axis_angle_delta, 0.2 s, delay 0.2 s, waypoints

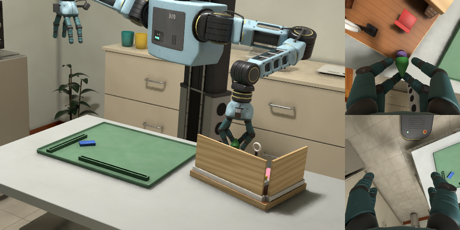R 432 -196 294, 0 0 -100, 0 100 0, 112, tips 19 -66 131, 19 66 131, -19 66 131, -19 -66 131. L 212 489 64, 6 2 -100, 61 -79 2, 35, tips 18 25 131, 19 -26 131, -19 -7 130, -19 6 130. Base. Camera 1240 1401 577, -61 -73 -31, -78 63 6

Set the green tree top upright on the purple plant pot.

right position: 0.0 0.0 0.0; rotation: 0.62 -0.78 0.06 0.1
left position: -0.4 -0.4 -0.8; rotation: 0.68 -0.73 0.08 15.8; gripper: 3.4; thumb: 0.0 0.0 0.0; index: 0.0 0.0 0.0; middle: 0.0 0.2 -0.1; ring: 0.0 -0.1 -0.1
base: 0.0 0.0 0.0
